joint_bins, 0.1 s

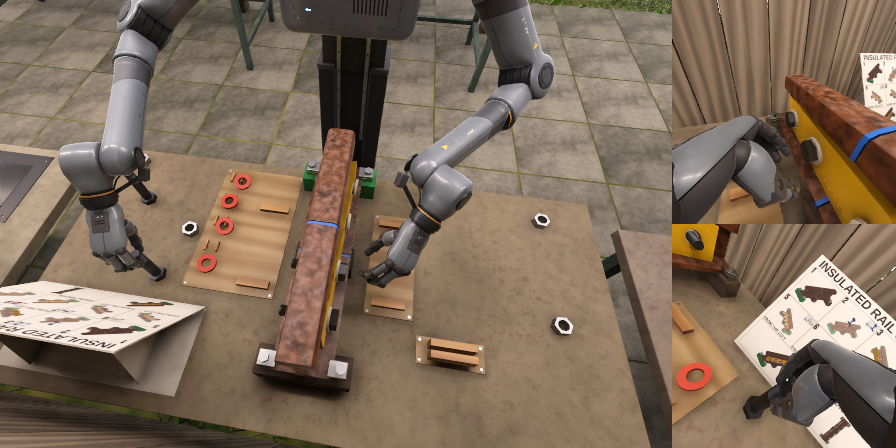R joints 9 56 -21 91 55 -43 0, 580 -404 104, 1 0 -100, 97 26 1, 18, tips 17 29 124, 25 65 125, 6 62 125, -13 40 67. L joints 4 43 -35 111 33 -36 55, 530 112 127, 1 -61 -79, -100 0 -1, 35, tips 17 -21 124, 26 -72 125, 6 -73 125, -13 -40 67. Torso joints 773. Base. Camera 840 88 795, -51 -8 -86, -15 99 0

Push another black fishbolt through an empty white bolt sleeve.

128 128 128 128 128 128 128 44 128 131 127 128 125 128 128 128 128 128 128 128 128 128 128 128 128 128 128 93 128 128 128 128 128 128 128 128 128 128 128 128 128 128 128 128
